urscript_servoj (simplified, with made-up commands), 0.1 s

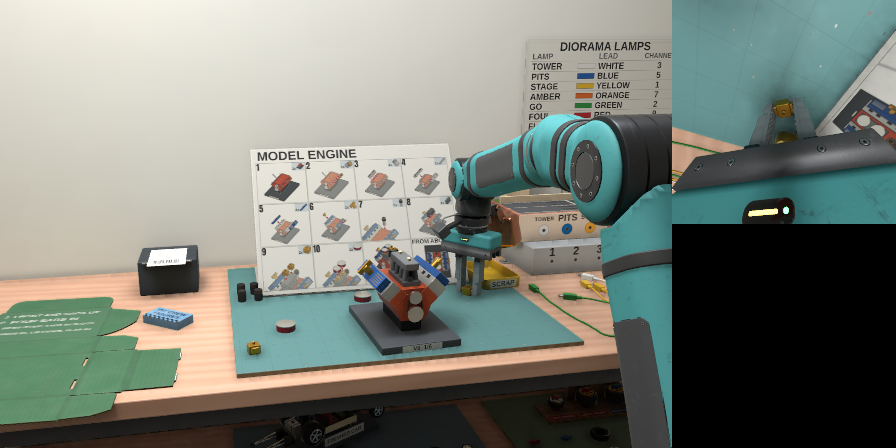R joints -15 22 84 0 74 48, 835 216 23, 0 1 -100, 54 84 0, 25. Camera -433 289 473, 96 15 -24, 15 -99 -1
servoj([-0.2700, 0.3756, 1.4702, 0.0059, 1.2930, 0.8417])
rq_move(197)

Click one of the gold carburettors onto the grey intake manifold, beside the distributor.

servoj([-0.2709, 0.3753, 1.4669, 0.0054, 1.2977, 0.8427])
rq_move(219)
